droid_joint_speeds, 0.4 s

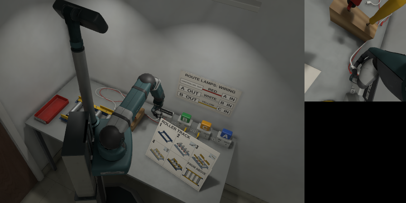R joints -58 70 80 23 -73, 374 448 84, 45 -37 -81, -49 66 -57, 0, tips 17 35 106, 19 56 108, 6 45 63. Torso joints 824. Base. Camera 127 -643 1473, 11 67 -73, 99 -8 7

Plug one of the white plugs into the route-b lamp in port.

[0.14, 0.02, -0.03, 0.10, -0.82, 1.00, 0.000, 0.000, 0.000, 0.000, 0.000, 0.000, 0.000, 0.000, 0.000, 0.000, 0.000, 0.000, 0.000]
